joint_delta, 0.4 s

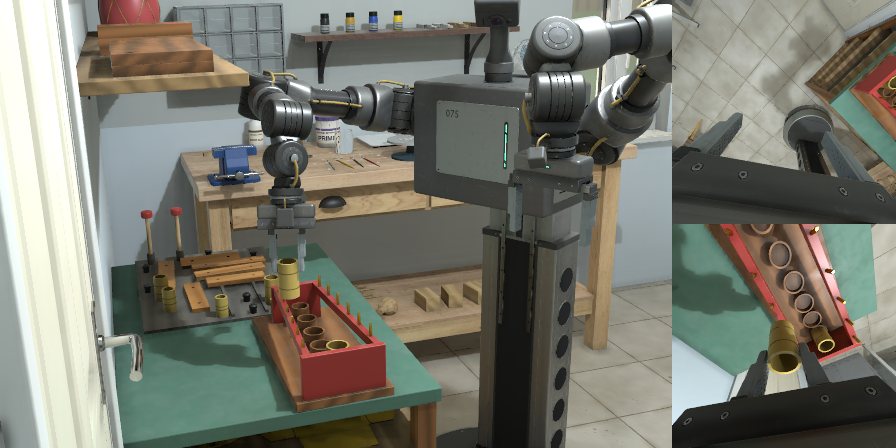R joints 102 21 -100 90 -71 4 118, 602 -113 217, 19 18 -97, -68 73 0, 40. L joints -37 140 43 100 -76 35 138, 499 389 364, 0 0 -100, 0 -100 0, 110. Torso joints 723. Base. Camera 1559 967 740, -68 -67 -29, -70 72 -3

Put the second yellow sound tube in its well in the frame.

R450389482448537457526493 L499500501501501499502500 T501
